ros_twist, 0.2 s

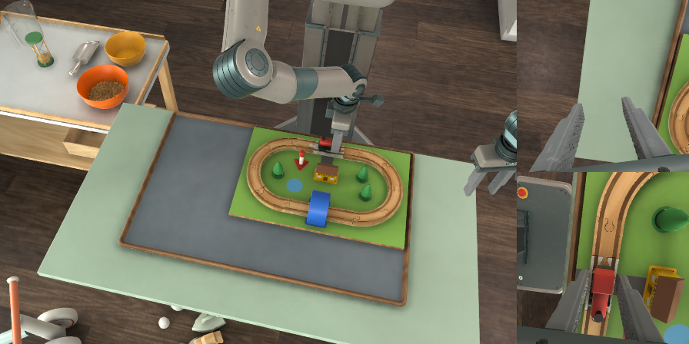R 297 47 67, 0 1 -100, 100 -1 0, 38. L 443 420 167, 0 0 -100, 29 -96 0, 52. Base. Camera 1173 9 1203, -53 -12 -84, -22 98 -1

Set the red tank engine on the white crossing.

right_twist: {linear: {x: 0.001, y: -0.002, z: 0.036}, angular: {x: 0.00, y: 0.00, z: 0.00}}
right_gripper: {position: 0.038}
left_twist: {linear: {x: 0.000, y: 0.000, z: 0.000}, angular: {x: 0.00, y: 0.00, z: 0.00}}
left_gripper: {position: 0.052}
cmd_vel: {linear: {x: 0.000, y: 0.000}, angular: {z: 0.00}}
